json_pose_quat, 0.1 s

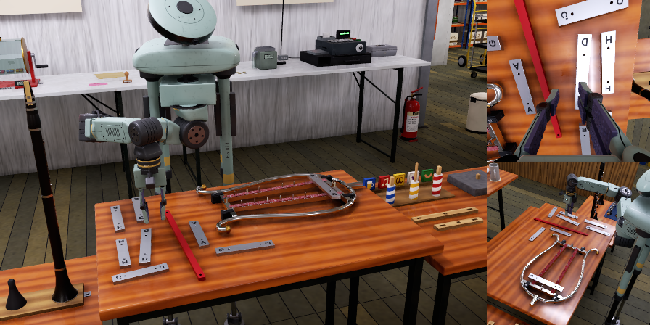R 698 -95 97, -1 1 -100, 10 -100 -1, 33. Base. Camera 1964 75 719, -93 6 -35, 8 100 -2
{"arm": {"position": [0.698, -0.095, 0.097], "rotation": [0.006, -0.999, -0.049, 0.003], "gripper": 0.033}, "base": [0.000, 0.000, 0.000]}

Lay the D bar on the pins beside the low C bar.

{"arm": {"position": [0.713, -0.122, 0.078], "rotation": [0.001, -0.999, -0.042, 0.000], "gripper": 0.032}}
